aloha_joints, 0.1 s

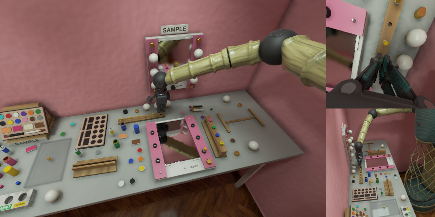R joints 82 31 68 80 84 61 -21, 842 -159 865, 6 -2 -100, 96 -28 6, 6. Torso joints 845. Camera 255 126 1541, 62 -32 -72, -46 -89 0
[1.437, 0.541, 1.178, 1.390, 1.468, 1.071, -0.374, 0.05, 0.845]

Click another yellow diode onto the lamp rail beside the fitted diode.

[1.495, 0.579, 1.180, 1.470, 1.485, 1.112, -0.350, 0.05, 0.845]
